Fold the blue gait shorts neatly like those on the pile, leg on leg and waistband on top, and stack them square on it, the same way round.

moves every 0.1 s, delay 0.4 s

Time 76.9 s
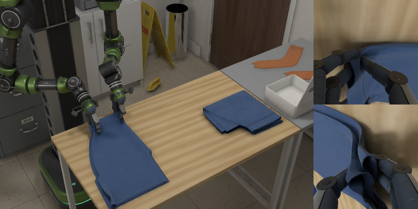C539 R431836623532586459455551573000t500491646i512507648m488506648e320797673 L457831642506598482554482418000t500496643i512479644m488491649e443800750

R500477497504501503500 L502482498
R501476497504501503500 L502480497499500499500
R501474497504500502500 L503479497
R501473496504500503500 L503477496499499499500
R501472496505500503500 L503476496
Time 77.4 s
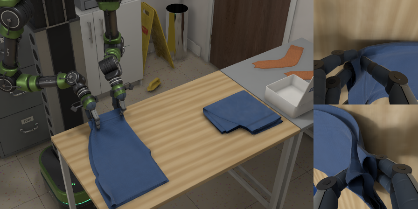C539 R431828622529588463454546576000t500491646i512507648m488506648e323798674 L458825641506598481555481418000t500496643i512479644m488491649e443800748

R503470495505501503500 L503474496499499499500
R503469495505501503500 L503472495498499499500
R503468494504500503500 L504471495
R503468494504500502500 L504471494498499499500
R504470493504500502500 L504472493
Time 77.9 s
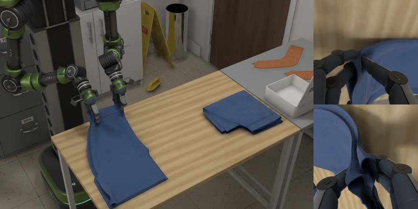C539 R432818621525592469453540579000t500491646i512507648m488506648e330800674 L459817639507598480555479419000t500496643i512479644m488491649e443801743

R504472493504501502500 L504474493
R505476492504501502500 L505477492499499500500
R506479491503501502500 L506481491
R506482490 L507483490
R507484489502500501500 L507485489
